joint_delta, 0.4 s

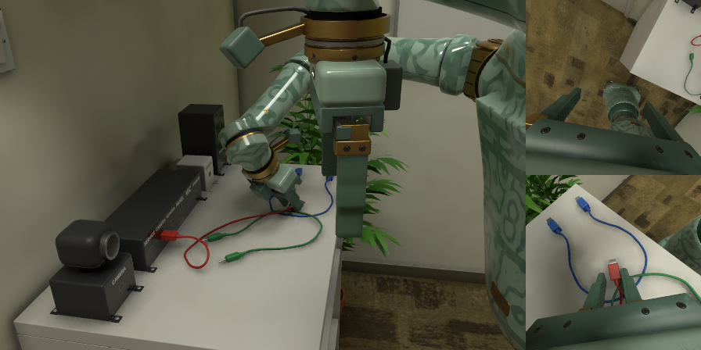R joints 111 37 -119 92 -123 123 -36, 466 -305 816, -41 -40 -82, -70 71 1, 27. L joints 146 45 -102 111 164 -120 105, 434 199 1089, 0 0 -100, 0 -100 0, 110. Torso joints 214. Base. Camera 488 591 1280, 4 -91 -41, -100 -2 -4

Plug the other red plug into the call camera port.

R500500501506501501505473 B500500500
